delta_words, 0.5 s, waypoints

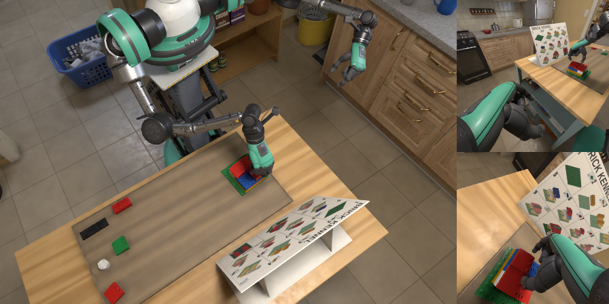R 61 1023 537, -26 96 4, 59 20 -78, 38, tips 15 11 124, 15 83 125, 6 43 74, -10 41 66, -21 39 59. L 372 954 877, -57 82 -12, -21 0 98, 38, tips 15 -10 124, 15 -84 125, 6 -43 74, -10 -40 66, -21 -39 59. Base. Camera 2014, -3 86 50, 100 4 0

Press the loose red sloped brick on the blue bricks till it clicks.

R left 17 down 13 away 31 tipnear 7 ccw 1t500499500i500500500m500500500r500500500l501500499 L right 0 open 1t500500500i500500500m500500500r500500499l500500500 B500500500
